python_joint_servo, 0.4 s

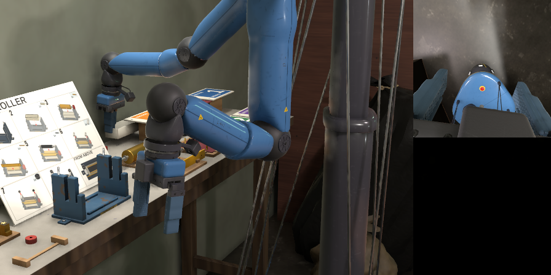R joints 26 40 46 0 -80 -5, 618 -472 56, 9 -4 -99, -36 -93 0, 2. L joints 52 -8 128 1 -113 -6, 277 457 137, 10 10 -99, 71 -70 0, 94. Torso joints 769. Camera 39 1598 624, 12 -96 -27, -99 -12 0
right.servo_j([0.446, 0.690, 0.811, 0.003, -1.399, -0.083])
right.gripper.move(0.002)
left.servo_j([0.900, -0.133, 2.236, 0.020, -1.964, -0.102])
left.gripper.move(0.094)
torso.move(0.769)

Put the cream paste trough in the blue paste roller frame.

right.servo_j([0.322, 0.643, 0.897, -0.009, -1.438, 0.040])
right.gripper.move(0.000)
left.servo_j([0.901, -0.133, 2.236, 0.021, -1.964, -0.103])
